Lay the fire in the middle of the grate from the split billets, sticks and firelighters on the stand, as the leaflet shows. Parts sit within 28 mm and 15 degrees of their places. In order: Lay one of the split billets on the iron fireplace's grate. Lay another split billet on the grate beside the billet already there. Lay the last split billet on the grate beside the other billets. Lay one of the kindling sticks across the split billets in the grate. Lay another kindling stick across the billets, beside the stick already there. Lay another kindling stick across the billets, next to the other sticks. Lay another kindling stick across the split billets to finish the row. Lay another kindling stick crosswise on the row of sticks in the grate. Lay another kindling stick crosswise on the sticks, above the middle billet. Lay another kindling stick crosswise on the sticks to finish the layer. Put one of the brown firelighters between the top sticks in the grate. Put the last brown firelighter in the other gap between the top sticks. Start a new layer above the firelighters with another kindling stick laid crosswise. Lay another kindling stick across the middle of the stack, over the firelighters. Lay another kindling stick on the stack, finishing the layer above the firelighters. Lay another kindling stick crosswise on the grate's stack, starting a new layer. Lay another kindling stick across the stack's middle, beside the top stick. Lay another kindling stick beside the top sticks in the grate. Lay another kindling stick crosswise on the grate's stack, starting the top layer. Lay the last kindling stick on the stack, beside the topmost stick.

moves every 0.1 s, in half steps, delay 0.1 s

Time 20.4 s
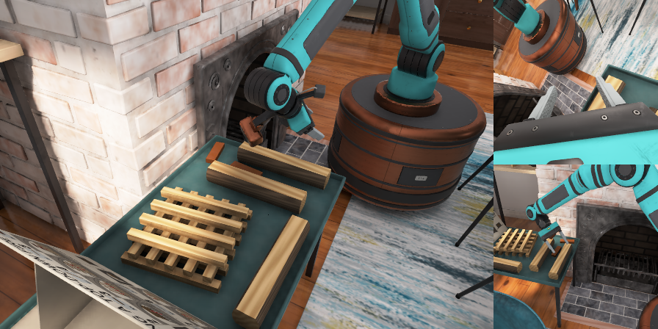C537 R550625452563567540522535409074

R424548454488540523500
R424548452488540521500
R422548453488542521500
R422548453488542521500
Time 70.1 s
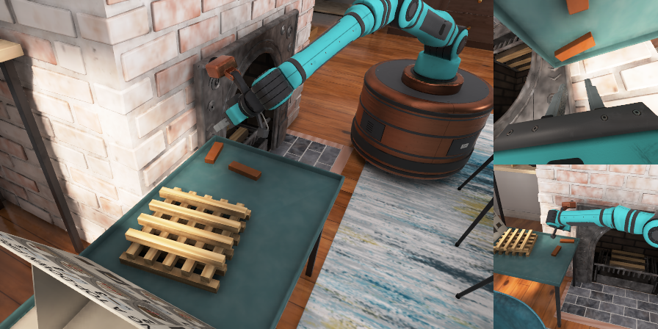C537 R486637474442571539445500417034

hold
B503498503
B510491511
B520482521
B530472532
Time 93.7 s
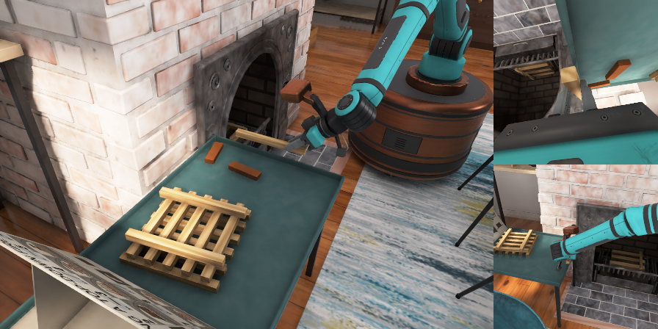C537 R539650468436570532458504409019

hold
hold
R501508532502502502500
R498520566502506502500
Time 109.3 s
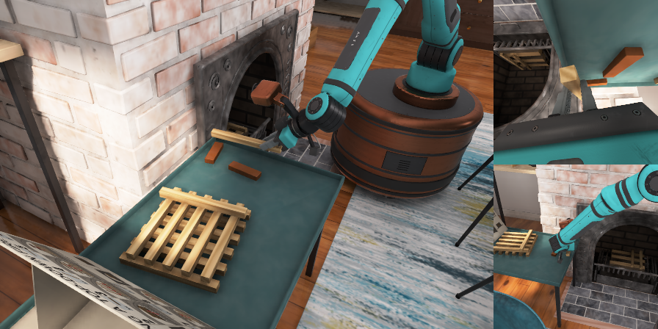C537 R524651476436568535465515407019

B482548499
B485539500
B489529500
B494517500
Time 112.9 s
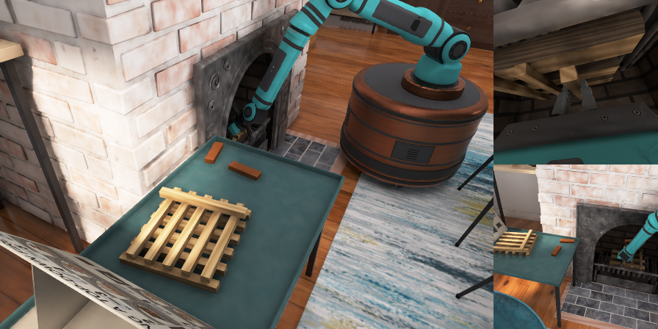C537 R479725594438571533454500411019

R498530502
hold
hold
R504498500
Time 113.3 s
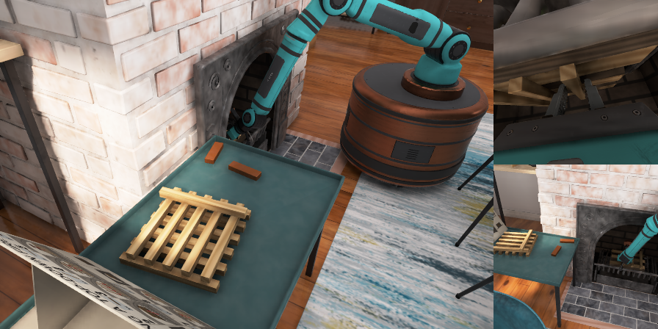C537 R479729594437570533454500411034

R513486493
R525470486
R538444477
R549424466502500502500
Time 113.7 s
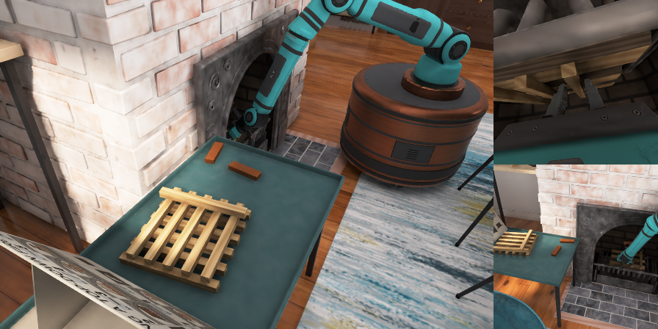C537 R482725592437570533454500411034

R562410450504500502500
R571410436
R570420432506502499500
R564436432
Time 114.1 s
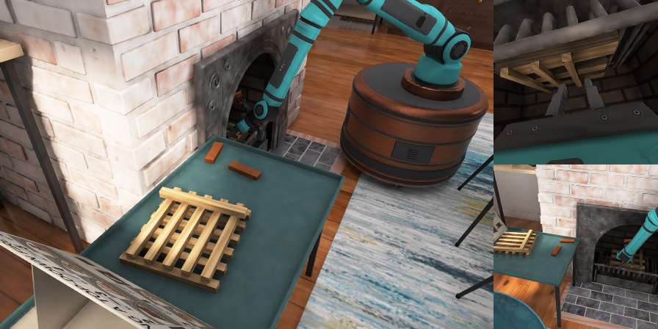C537 R493710583436569534454501411034

R544462452
R524480476502500500500
hold
R504498498
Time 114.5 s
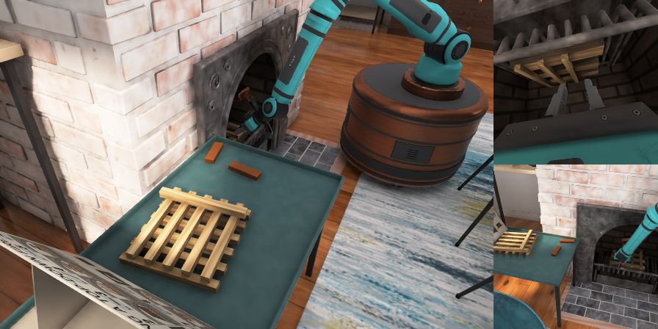C537 R498705578437569536453502412034

hold
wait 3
R500498500
hold
hold
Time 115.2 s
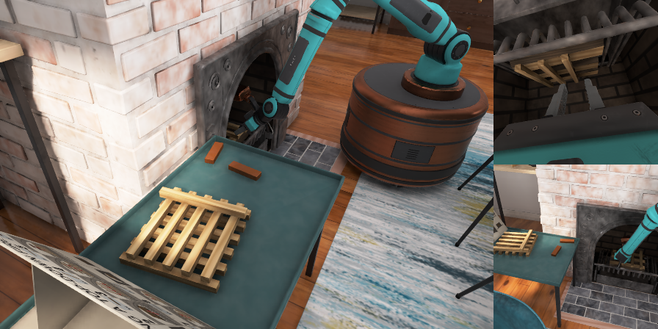C537 R499705577437569535453503412034

R500500500
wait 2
R520490478504500498500
R540478454506498497500
R562464426508498495500
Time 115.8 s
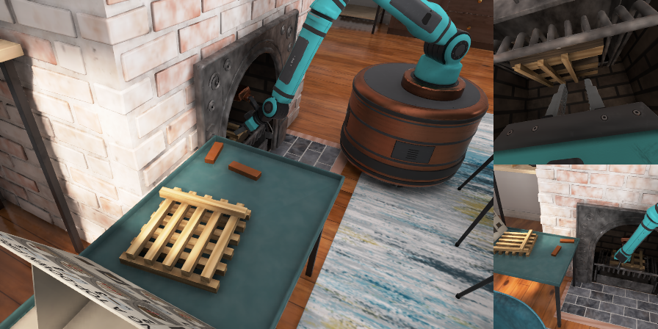C537 R500704576437569536453504412034

R573456413510496495500
R576452403512496495500
R573446397512496495500
R563442394
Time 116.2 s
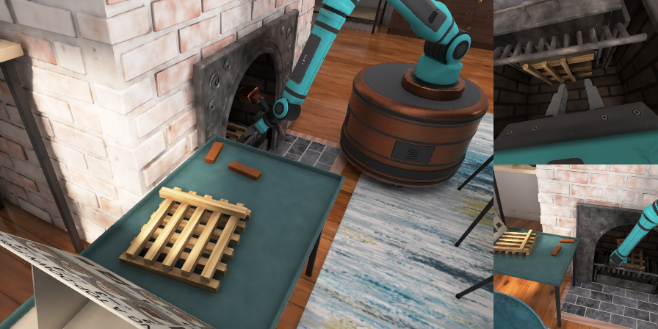C537 R511697561438568538456510411034

R549432391506498495500
R529426391
R509420391
R495418392500500498500
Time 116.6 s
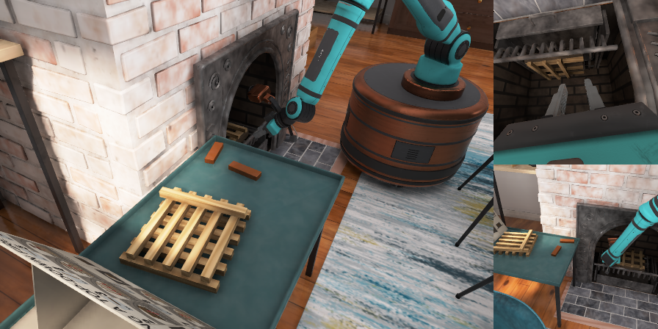C537 R519685543439568540457513411034

R482416391498500498500
R476416392496500498500
R470418392496502500500
R464420391494504501500
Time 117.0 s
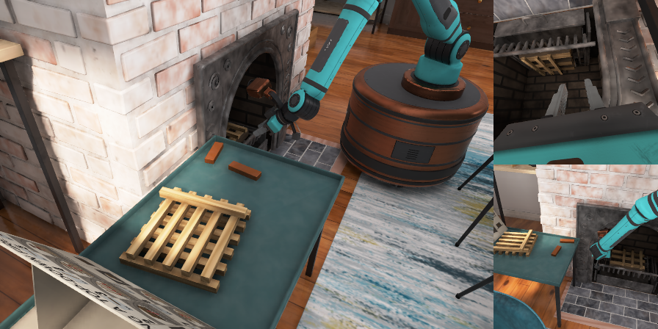C537 R516671526439569539457513411034

R462424389494504501500
R458428389494504499500
R458432387492504499500
R454438386492504499500
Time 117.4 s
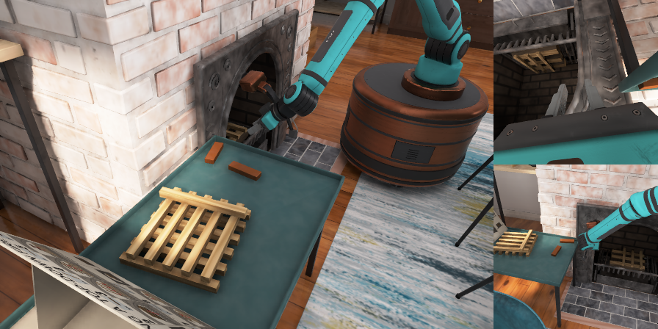C537 R510659507441571539455511412034

R452444384492504499500
R449450380490504497500
R447452380490504497500
R447458380488504495500
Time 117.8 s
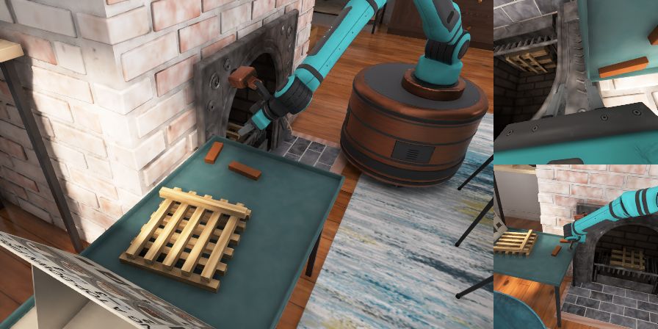C537 R502649488443574537452507412034

R449462380488502495500
R452466388488502497500
R459472403488500497500
R475482438
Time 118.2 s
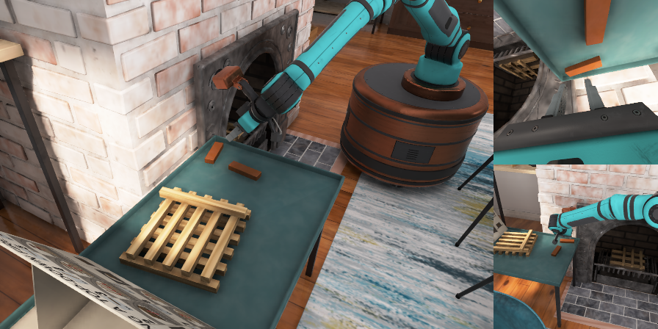C537 R493643468446578533451503413034

R487490469
hold
hold
hold
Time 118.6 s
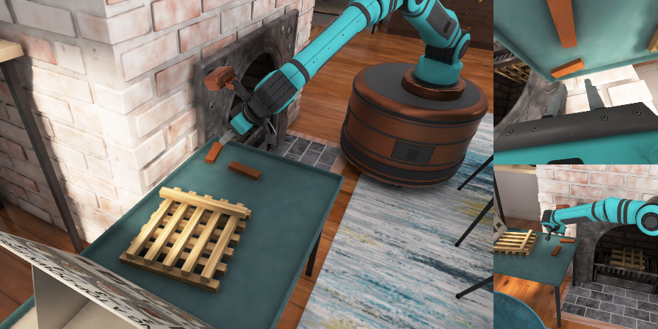C537 R491641462447579530451500413034

R502502500
hold
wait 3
B501497503
B504487512
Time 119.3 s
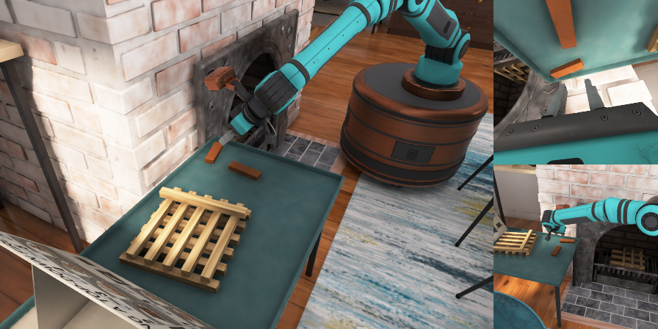C537 R491641462446579530451500413034

B508474524
B511463535
B513457542
B514455544
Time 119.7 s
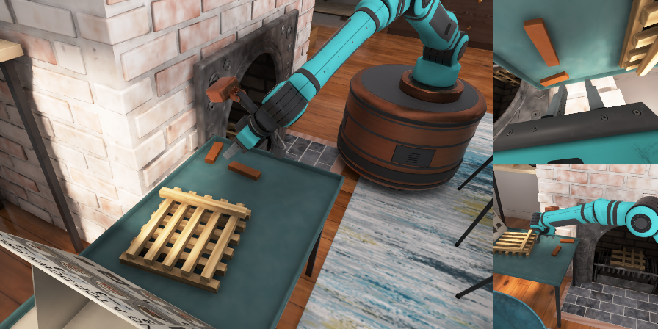C537 R497642435444579526459500409034

B514457541
B511464534
B507476524
B503489512
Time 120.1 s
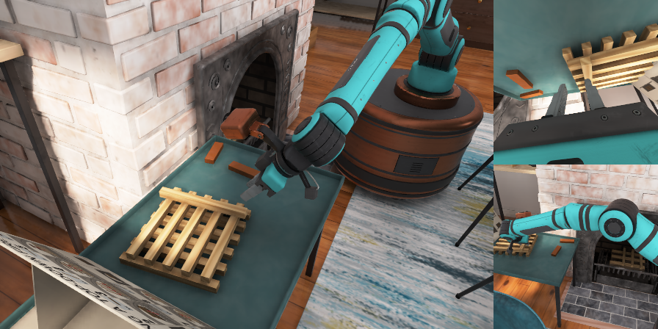C537 R508642399442579520469501405034

hold
hold
R502504500
hold
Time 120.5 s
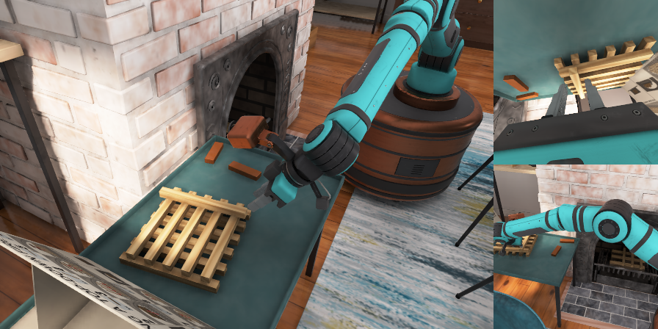C537 R510641396441579519470500405034

hold
hold
R477504512
R456508524500502500500
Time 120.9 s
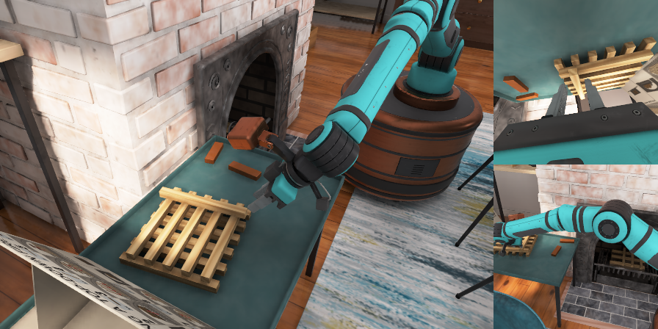C537 R509642396441579519470500405034

R450516526
R462524521
R479536512
R490546505
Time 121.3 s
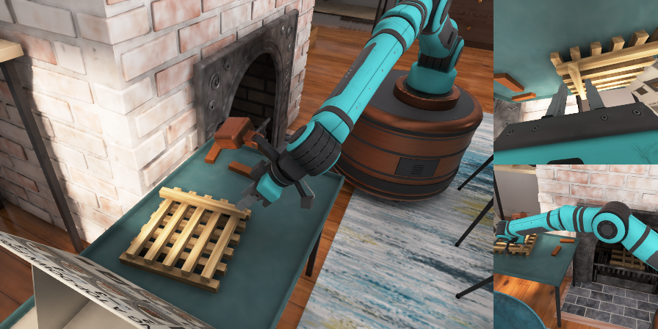C537 R502645399442579519469500405034

R498548502
R502540502
R502524502
hold
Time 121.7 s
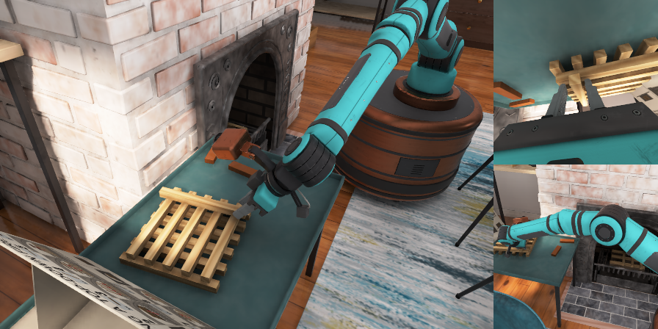C537 R502652400442579519469500405034

hold
R502502500498500502476
hold
R502500500500500500500
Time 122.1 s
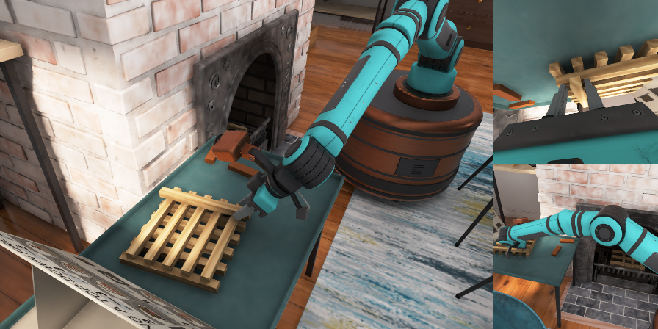C537 R502653400441579519469500405019

hold
R502496500
R502482502
R503462506
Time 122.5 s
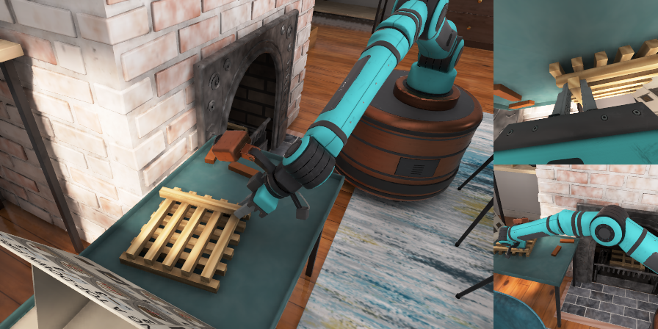C537 R502652400442579519469500405019

R508446517500500502500
R517438535502500504500
R529448562504500504500
R542458589506500505500
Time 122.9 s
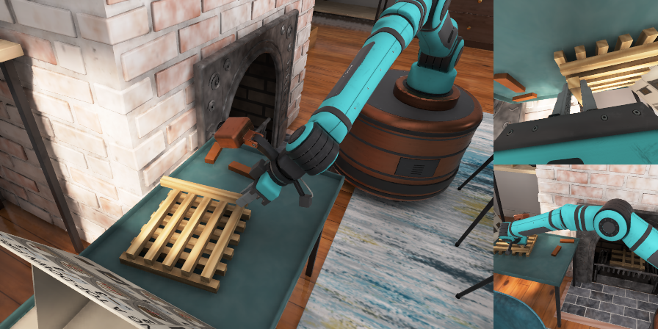C537 R504643404441578520469500405019

R552476610508500505500
R557492624508500505500
R561504629508500503500
R562512631508500503500
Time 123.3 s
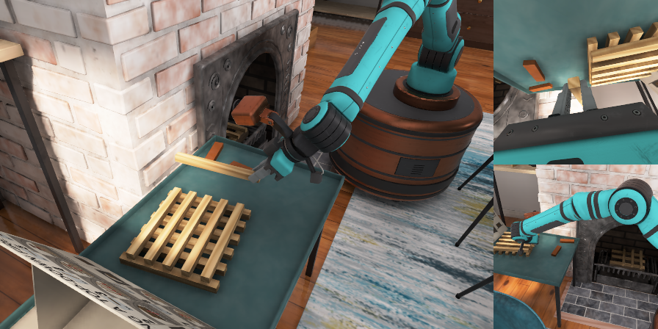C537 R512640424438575522470503405019

R563518629508500503500
R563522627
R563526627506500499500
R563528627506502499500
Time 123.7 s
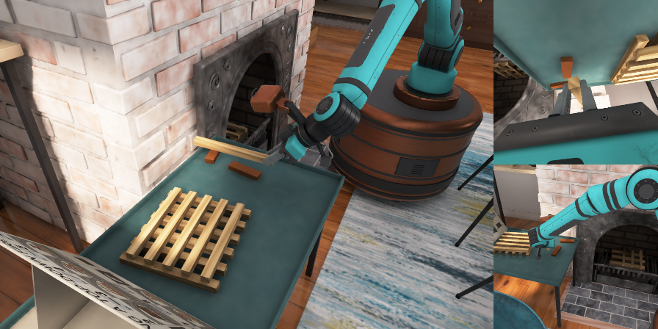C537 R522644445437573525470506405019

R563530629506502497500
R561534627506504497500
R561540625506504495500
R559544621504506496500
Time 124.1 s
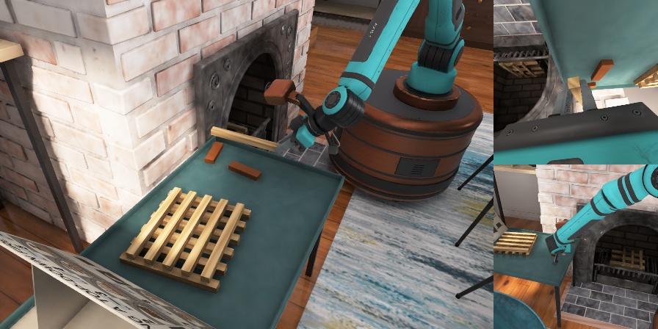C537 R532649466438574528469509405019

R552546612504506496500
R545542596502506496500
R530530564
hold
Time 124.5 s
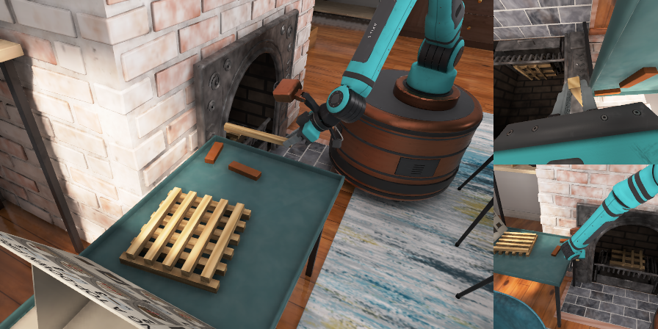C537 R539656483441575530466511406019

hold
hold
hold
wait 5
R510520525500500498500
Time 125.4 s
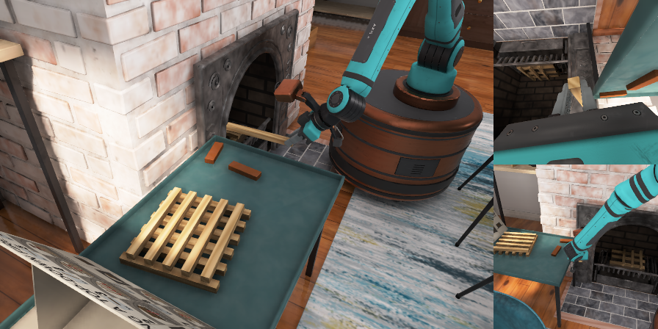C537 R540656484441575530466511407019

R519544553500502496500
R525568584499504494500
R525582600499506492500
R516586613499506492500
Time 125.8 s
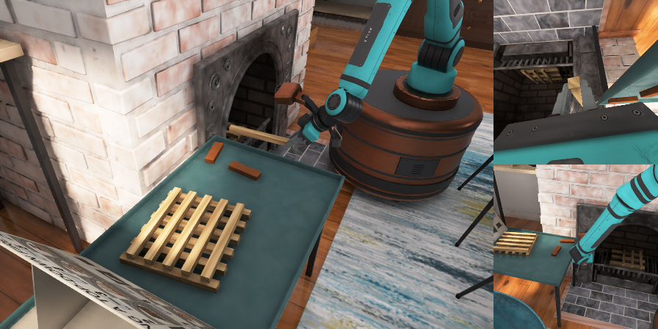C537 R543665496444577531465512407019

R502586618497508492500
R484584620497508492500
R468580619
R452576617498506496500
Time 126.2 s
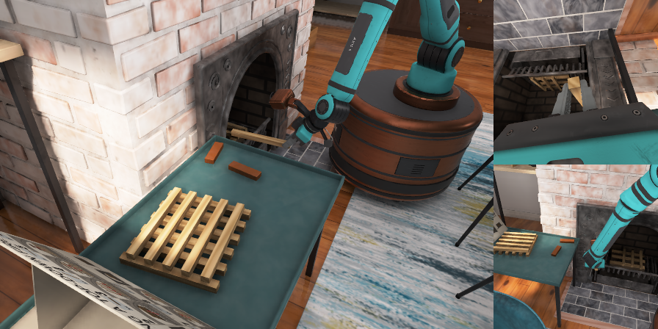C537 R541679515449580532462512408019

R442572614498508498500
R431568610496510500500
R425566609496510502500
R419562605494510503500
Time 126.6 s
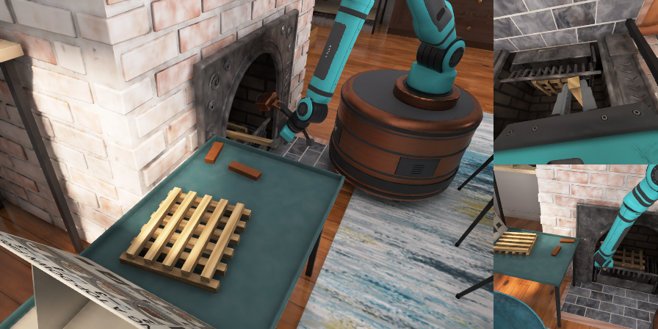C537 R530691534452581533457511410019

R413558602494510505500
R404554597494508505500
R396550591495506506500
R391548588495504506500
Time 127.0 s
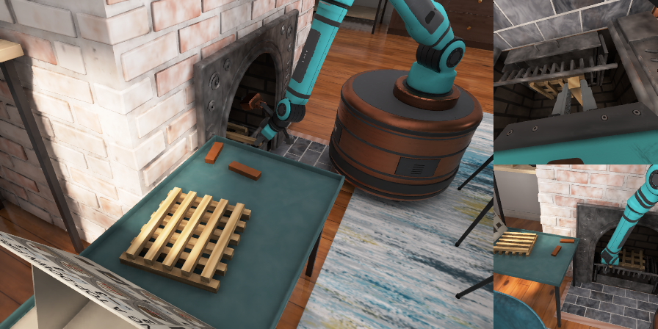C537 R514701550452582532453507412019

R387548584495502508500
R385548580495500508500
R386554576497498508500
R392564572499496510500
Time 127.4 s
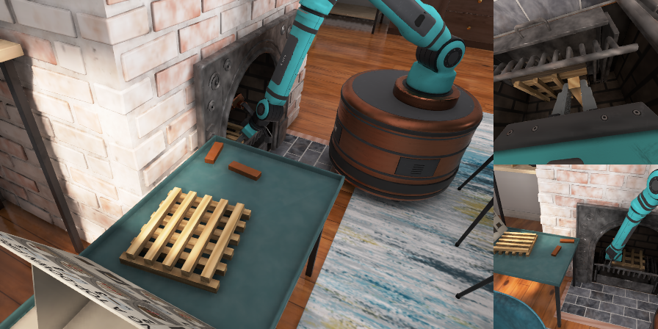C537 R495709564450581530452503412019

R403574563499496510500
R424580549
R449578533501498506500
R471566517
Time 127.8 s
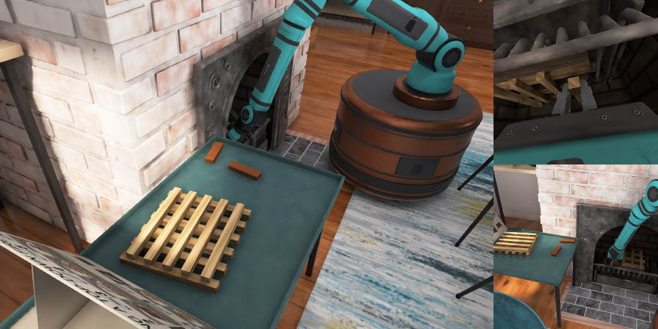C537 R481722573447580529453501412019

R486550505500498504515
R496530500
hold
R500504500
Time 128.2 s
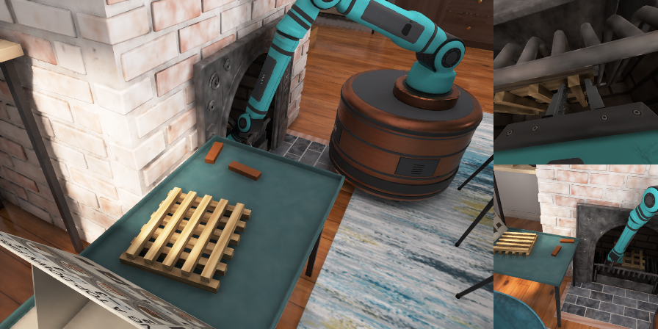C537 R480729574445579528454500411034

R502498500
R512484495
R523466488500502500500
R538442477498504502500
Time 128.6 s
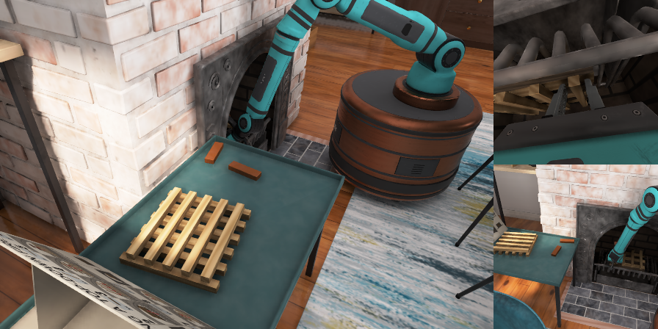C537 R481727573445579529454500411034

R551424463496508502500
R564412448494516503500
R571408436490524505500
R570416430488530505500
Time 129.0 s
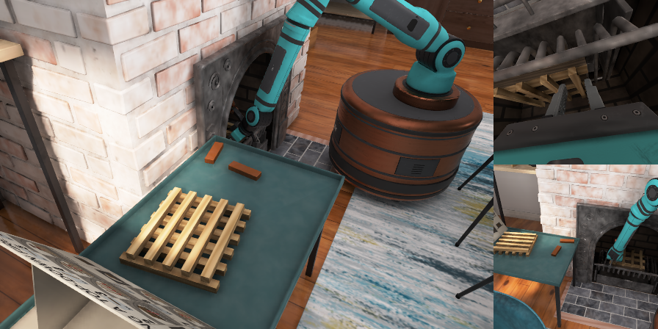C537 R490713566446579530447496415034

R562432432486530505500
R542458450490522503500
R522480474
R509494491
